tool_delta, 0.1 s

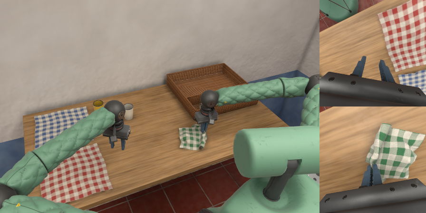R 269 975 1019, 0 100 0, -95 0 -33, 4. L -158 894 815, 0 100 0, -98 0 19, 39. Base. Camera 1019, 2 63 78, 100 -4 0

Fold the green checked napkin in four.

R494482507500500500502 L500500500500500500500
